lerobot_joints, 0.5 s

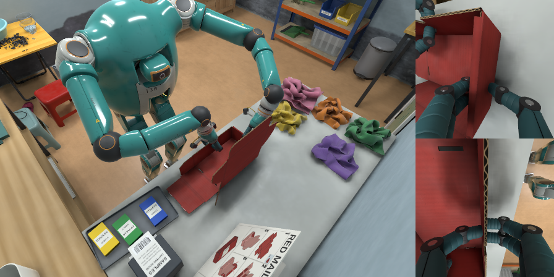R joints 74 35 -65 98 71 -76 -105, 441 13 818, 3 27 -96, -100 1 -3, 0, tips 0 -10 128, 12 5 130, -12 5 130. L joints 74 50 -64 78 -82 67 125, 543 126 827, -2 -43 -90, 2 90 -43, 5, tips 0 13 143, 12 -9 144, -12 -9 144. Torso joints 463. Base. Camera 823 -435 1633, -41 45 -79, 72 69 2
{"right_j1.pos": 74.1, "right_j2.pos": 35.1, "right_j3.pos": -65.3, "right_j4.pos": 98.5, "right_j5.pos": 70.9, "right_j6.pos": -75.7, "right_j7.pos": -104.6, "right_grip.pos": 0, "right_thumb_x.pos": 0.0, "right_thumb_y.pos": -10.2, "right_thumb_z.pos": 128.3, "right_index_x.pos": 11.5, "right_index_y.pos": 5.0, "right_index_z.pos": 129.6, "right_middle_x.pos": -11.5, "right_middle_y.pos": 4.6, "right_middle_z.pos": 129.7, "left_j1.pos": 73.9, "left_j2.pos": 49.9, "left_j3.pos": -63.8, "left_j4.pos": 78.3, "left_j5.pos": -82.5, "left_j6.pos": 66.8, "left_j7.pos": 125.4, "left_grip.pos": 4, "left_thumb_x.pos": 0.0, "left_thumb_y.pos": 12.7, "left_thumb_z.pos": 142.7, "left_index_x.pos": 11.5, "left_index_y.pos": -8.8, "left_index_z.pos": 144.2, "left_middle_x.pos": -11.5, "left_middle_y.pos": -9.3, "left_middle_z.pos": 144.5, "t1.pos": 462.8, "forward.pos": 0.0, "left.pos": 0.0, "turn_left.pos": 0.0}

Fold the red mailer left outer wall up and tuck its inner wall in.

{"right_j1.pos": 74.0, "right_j2.pos": 35.4, "right_j3.pos": -65.3, "right_j4.pos": 99.2, "right_j5.pos": 70.4, "right_j6.pos": -75.7, "right_j7.pos": -103.8, "right_grip.pos": 0, "right_thumb_x.pos": 0.0, "right_thumb_y.pos": 6.6, "right_thumb_z.pos": 116.5, "right_index_x.pos": 11.5, "right_index_y.pos": -9.1, "right_index_z.pos": 121.0, "right_middle_x.pos": -11.5, "right_middle_y.pos": -10.0, "right_middle_z.pos": 120.3, "left_j1.pos": 73.9, "left_j2.pos": 49.7, "left_j3.pos": -63.9, "left_j4.pos": 78.4, "left_j5.pos": -82.4, "left_j6.pos": 66.9, "left_j7.pos": 125.6, "left_grip.pos": 0, "left_thumb_x.pos": 0.0, "left_thumb_y.pos": -11.6, "left_thumb_z.pos": 129.4, "left_index_x.pos": 11.5, "left_index_y.pos": 8.1, "left_index_z.pos": 136.1, "left_middle_x.pos": -11.5, "left_middle_y.pos": 8.6, "left_middle_z.pos": 136.2, "t1.pos": 462.9, "forward.pos": 0.0, "left.pos": 0.0, "turn_left.pos": 0.0}
